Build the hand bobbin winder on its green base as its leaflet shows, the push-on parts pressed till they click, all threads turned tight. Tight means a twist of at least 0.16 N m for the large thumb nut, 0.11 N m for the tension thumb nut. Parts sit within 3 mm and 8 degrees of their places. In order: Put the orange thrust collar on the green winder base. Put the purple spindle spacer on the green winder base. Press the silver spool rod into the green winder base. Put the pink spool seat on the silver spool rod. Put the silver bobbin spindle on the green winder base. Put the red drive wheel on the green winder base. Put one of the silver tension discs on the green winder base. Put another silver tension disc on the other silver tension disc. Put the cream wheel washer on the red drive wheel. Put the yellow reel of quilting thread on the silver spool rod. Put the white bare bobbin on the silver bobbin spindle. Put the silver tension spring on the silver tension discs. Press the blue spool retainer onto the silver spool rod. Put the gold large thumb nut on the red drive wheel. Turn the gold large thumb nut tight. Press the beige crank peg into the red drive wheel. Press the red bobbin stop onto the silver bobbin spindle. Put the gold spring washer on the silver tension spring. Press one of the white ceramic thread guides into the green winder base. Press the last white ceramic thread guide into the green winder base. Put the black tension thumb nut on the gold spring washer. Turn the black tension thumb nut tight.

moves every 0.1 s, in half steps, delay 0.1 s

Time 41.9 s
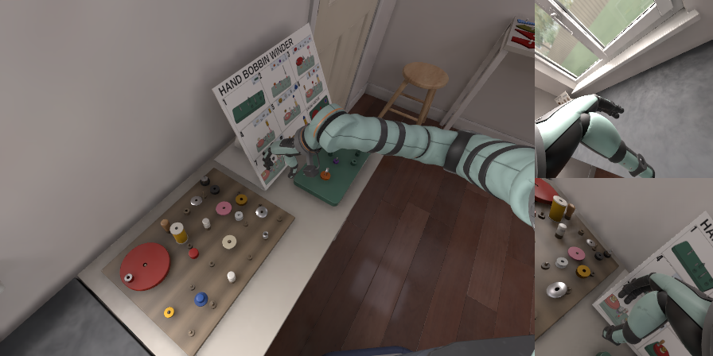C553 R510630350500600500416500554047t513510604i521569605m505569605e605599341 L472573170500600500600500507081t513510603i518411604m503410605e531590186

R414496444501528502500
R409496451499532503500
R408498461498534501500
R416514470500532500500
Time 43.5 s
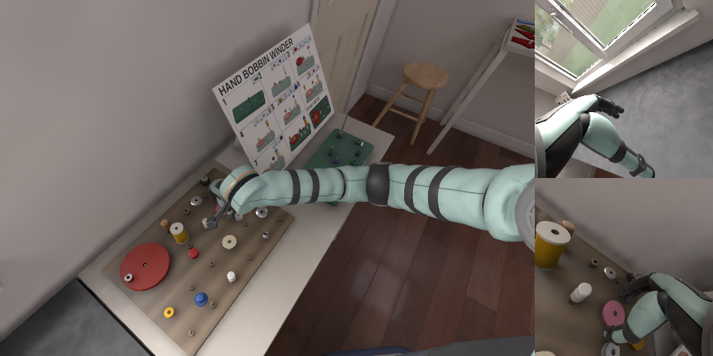C553 R477646335500600500443500582047t513510604i521569605m505569605e564611328 L472573170500600500600500507081t513510603i518411604m503410605e531590187

hold
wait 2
Rt500506500i499495500m500495500
hold
Ri500495500m500495500
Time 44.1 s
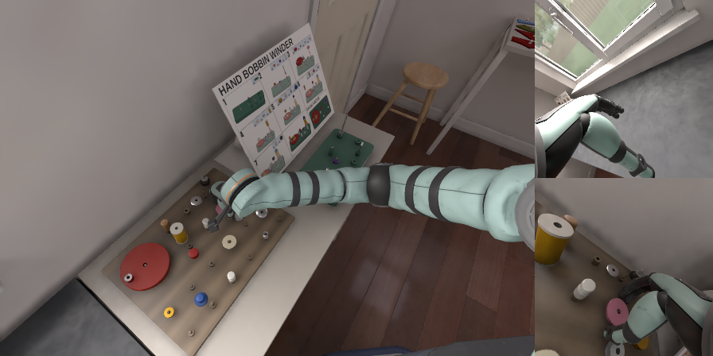C553 R477648335500600500443500582045t513511604i520568605m505568605e565611328 L472573170500600500600500507081t513510603i518411604m503410605e531590187

Rt500504500i500495500m500495500
Rt500500501i500499500m500500501
Rt500505500i500498500m500499500
hold
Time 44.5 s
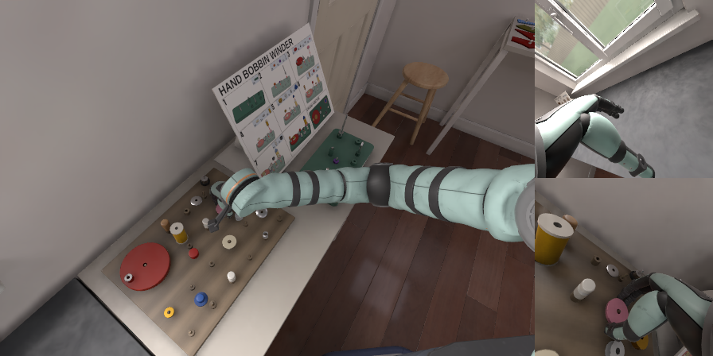C553 R477647335500600500443500582037t513514605i520563606m505563605e565611328 L472573170500600500600500507081t513510603i518411604m503410605e531590187

Rt500507499i500496499m500497499
Rm500496499
Rt501506499
hold
